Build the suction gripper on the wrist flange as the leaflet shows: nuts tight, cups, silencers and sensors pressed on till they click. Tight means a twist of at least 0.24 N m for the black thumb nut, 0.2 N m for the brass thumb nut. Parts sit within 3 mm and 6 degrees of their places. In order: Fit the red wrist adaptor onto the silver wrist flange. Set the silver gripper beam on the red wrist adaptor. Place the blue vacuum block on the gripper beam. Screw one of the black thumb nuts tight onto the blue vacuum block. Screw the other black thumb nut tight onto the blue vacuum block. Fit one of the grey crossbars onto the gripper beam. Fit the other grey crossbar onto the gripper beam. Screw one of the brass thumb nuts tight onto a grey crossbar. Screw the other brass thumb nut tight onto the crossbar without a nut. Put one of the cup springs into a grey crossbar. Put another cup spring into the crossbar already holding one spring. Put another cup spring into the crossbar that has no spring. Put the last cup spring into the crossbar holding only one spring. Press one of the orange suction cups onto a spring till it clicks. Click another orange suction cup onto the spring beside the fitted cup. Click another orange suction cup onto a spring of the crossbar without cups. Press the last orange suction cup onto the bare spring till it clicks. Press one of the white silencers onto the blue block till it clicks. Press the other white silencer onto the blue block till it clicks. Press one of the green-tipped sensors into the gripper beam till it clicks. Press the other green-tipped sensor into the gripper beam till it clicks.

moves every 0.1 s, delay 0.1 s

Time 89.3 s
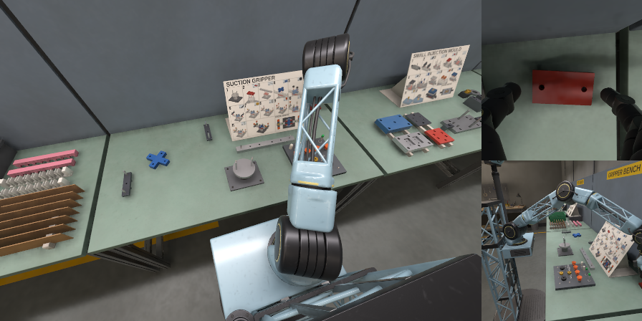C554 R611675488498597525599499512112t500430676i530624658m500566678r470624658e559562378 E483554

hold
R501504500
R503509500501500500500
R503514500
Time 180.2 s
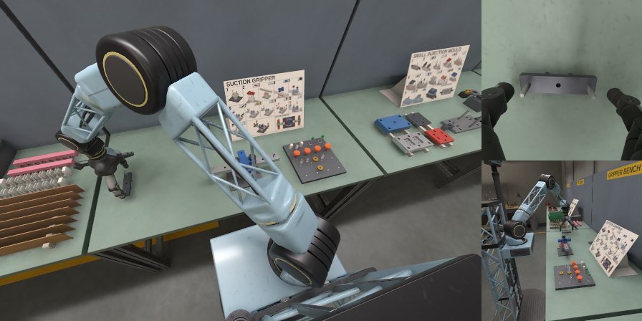C554 R370674349499600501474499597131t500421675i530624657m500576678r470625657e463539322 E483554

R500516496e495507504
R501519497e494508504
R500513499
R501507500
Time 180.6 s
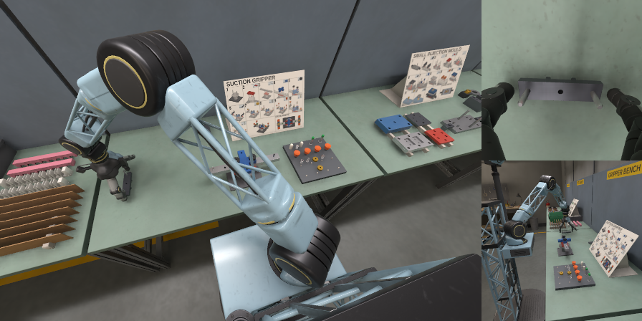C554 R370679348499600501474499597131t500421675i530624657m500576678r470625657e461541323 E483554

hold
hold
Rt500502501m500499500
Rt500506501m500496500
hold
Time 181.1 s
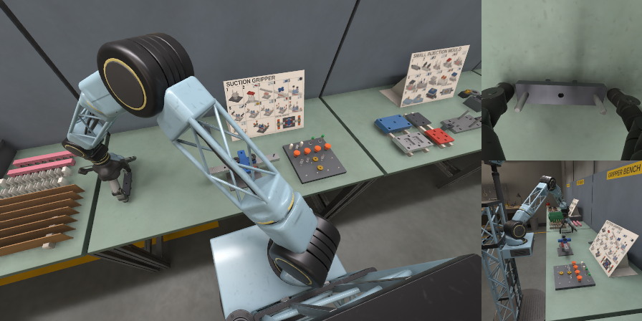C554 R370681348499600501474499597131t500421676i530624657m500576678r470625657e460542324 E483554

Rt500504500m500496500
Rm500496500
Rt500502500m500496500
Rt500502500m500496500
Rt500503500m500496500
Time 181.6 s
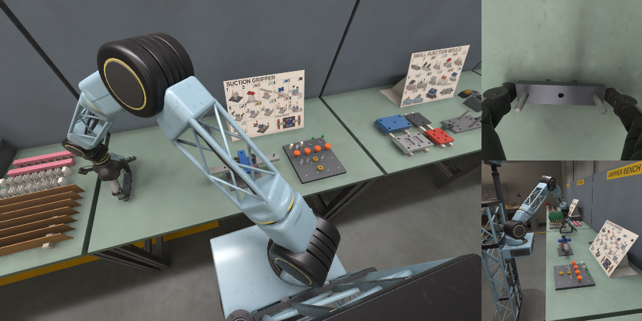C554 R370681348499600501474499597118t500427676i530624657m500569678r470625657e460542324 E483554

Rt500499500m500500499
Rt500507501i500497502m500488501r500498502
Rt500515502i500493506m500476501r500495505
Rt500522501i500492506m500467500r500491508
R502498500i500492506r500491507
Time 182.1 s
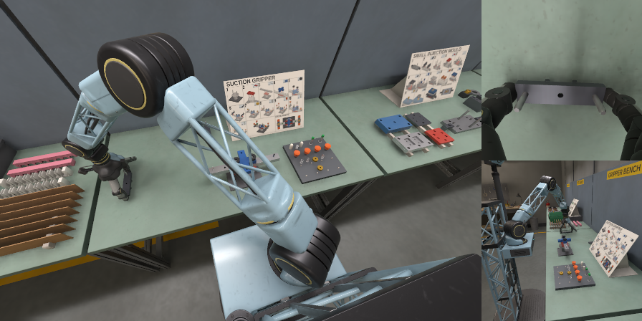C554 R370681348499600501474499597114t500428676i530620661m500566678r470621660e461542324 E483554

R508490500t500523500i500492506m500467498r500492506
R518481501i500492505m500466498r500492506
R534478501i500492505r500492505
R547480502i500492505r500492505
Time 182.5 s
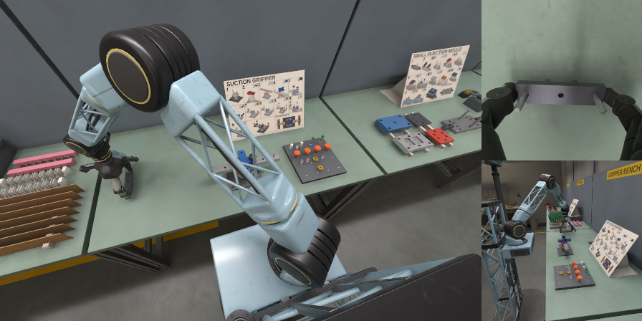C554 R375676348499600501474499597113t500430676i530610668m500566678r470611668e464538323 E483554

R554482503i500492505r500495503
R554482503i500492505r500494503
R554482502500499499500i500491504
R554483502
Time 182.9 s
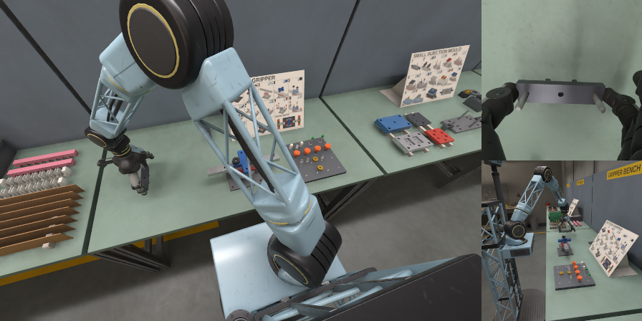C554 R397669349498600501474498597113t500430676i530600674m500566678r470603673e479525320 E483554

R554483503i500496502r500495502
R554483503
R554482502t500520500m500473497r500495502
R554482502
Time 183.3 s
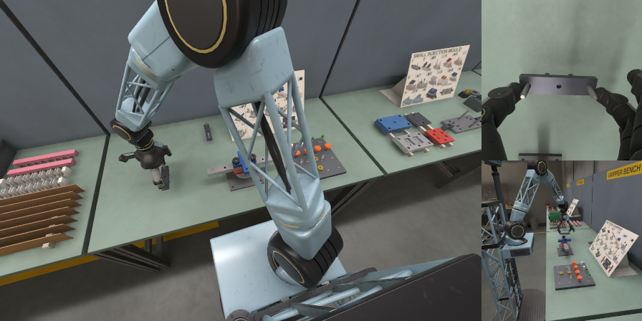C554 R420662350498600502473498596096t500436676i530595676m500555679r470597675e495515314 E483554

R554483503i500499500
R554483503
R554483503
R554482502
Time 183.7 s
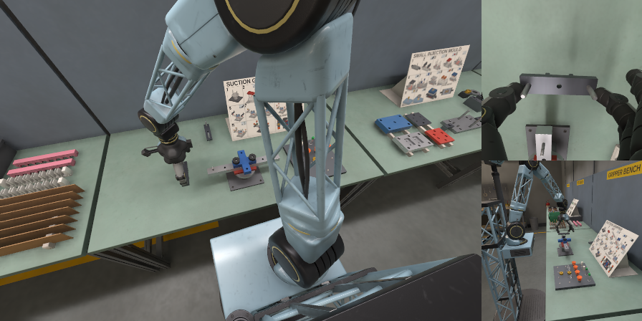C554 R442655351498600502473498596096t500436677i530594676m500555679r470595676e511507305 E483554

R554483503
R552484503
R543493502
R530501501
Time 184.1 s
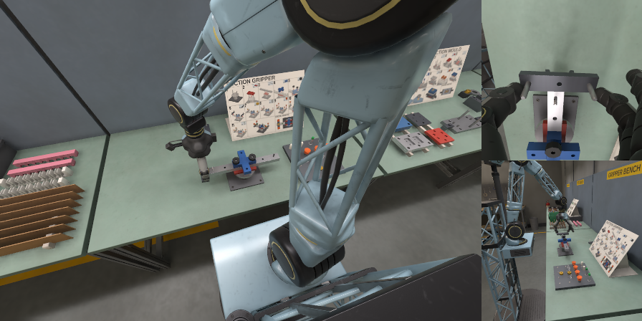C554 R464649353498600502473498596095t500437677i530594676m500555679r470595676e524501293 E483554

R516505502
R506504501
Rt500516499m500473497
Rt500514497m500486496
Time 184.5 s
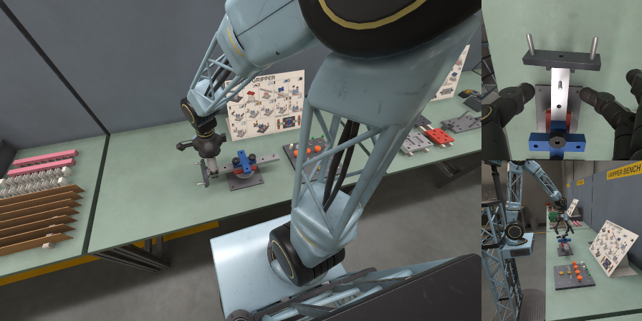C554 R470650353499600501473498596057t500452677i530594676m500532676r470595676e527501290 E483554

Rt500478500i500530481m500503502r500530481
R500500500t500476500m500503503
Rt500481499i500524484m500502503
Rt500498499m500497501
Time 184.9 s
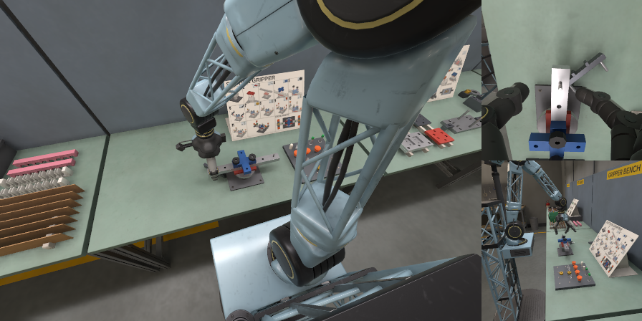C554 R470650353499600501473499596069t500438677i530620661m500530677r470621660e527501291 E483554

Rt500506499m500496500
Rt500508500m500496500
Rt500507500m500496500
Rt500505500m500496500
